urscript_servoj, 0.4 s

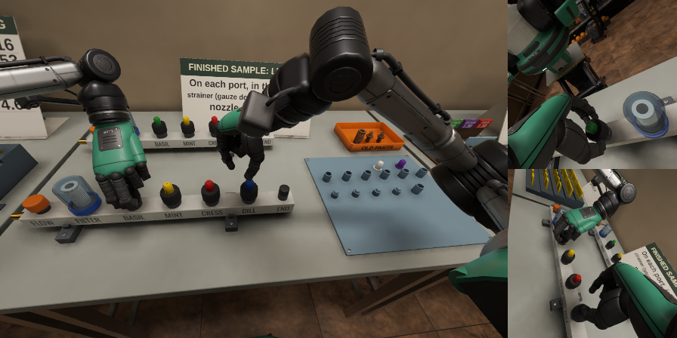R joints 71 54 -42 137 73 -90 37, 393 -97 167, 0 0 -100, 82 57 0, 13, tips 15 27 125, 15 67 125, 7 43 74, -10 40 66, -22 39 60. L joints 110 26 -104 75 131 -107 -127, 464 114 88, 0 1 -100, 100 5 0, 35, tips 17 -21 124, 24 -71 125, 5 -70 125, -10 -43 56, -22 -42 51. Torso joints 220. Base. Head -19 36. Camera 150 -29 408, 67 -26 -69, -32 -95 5
servoj([1.2411, 0.9351, -0.7358, 2.3978, 1.2706, -1.5728, 0.6535]) # right
rq_move(221) # right
set_thumb([0.015, 0.027, 0.125]) # right
set_index([0.015, 0.067, 0.125]) # right
set_middle([0.007, 0.043, 0.074]) # right
set_ring([-0.010, 0.040, 0.066]) # right
set_little([-0.022, 0.039, 0.060]) # right
servoj([1.9150, 0.4565, -1.8232, 1.3150, 2.2805, -1.8658, -2.2134]) # left
rq_move(162) # left
set_thumb([0.017, -0.021, 0.124]) # left
set_index([0.024, -0.071, 0.125]) # left
set_middle([0.005, -0.070, 0.125]) # left
set_ring([-0.010, -0.043, 0.056]) # left
set_little([-0.022, -0.042, 0.051]) # left
set_torso([0.220])
set_base([0.000, 0.000, 0.0000])
set_head([-0.3304, 0.6198])

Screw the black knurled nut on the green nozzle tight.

servoj([1.2418, 0.9354, -0.7347, 2.3978, 1.2721, -1.5733, 0.6533]) # right
set_little([-0.021, 0.039, 0.060]) # right
servoj([1.9561, 0.7139, -1.8526, 1.5235, 2.4031, -1.4397, -1.5842]) # left
rq_move(137) # left
set_thumb([0.016, -0.017, 0.124]) # left
set_index([0.024, -0.076, 0.125]) # left
set_middle([0.006, -0.076, 0.125]) # left
set_ring([-0.010, -0.041, 0.065]) # left
set_little([-0.021, -0.040, 0.058]) # left
